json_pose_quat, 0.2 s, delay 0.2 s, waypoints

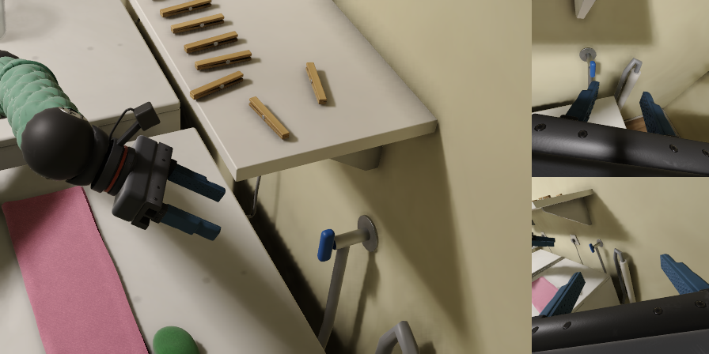R 873 145 1186, 10 98 -15, 99 -10 2, 110. L 597 536 1147, 86 27 -43, 31 -95 2, 60. Camera 886 -188 1942, -21 70 -68, 93 36 7
{"right": {"position": [0.873, 0.145, 1.186], "rotation": [0.434, -0.557, -0.512, -0.489], "gripper": 0.110}, "left": {"position": [0.597, 0.536, 1.147], "rotation": [0.076, -0.835, -0.139, -0.527], "gripper": 0.060}}

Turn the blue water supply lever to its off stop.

{"right": {"position": [0.873, 0.144, 1.186], "rotation": [0.434, -0.557, -0.512, -0.490]}, "left": {"position": [0.639, 0.569, 1.084], "rotation": [0.159, -0.803, -0.256, -0.514]}}
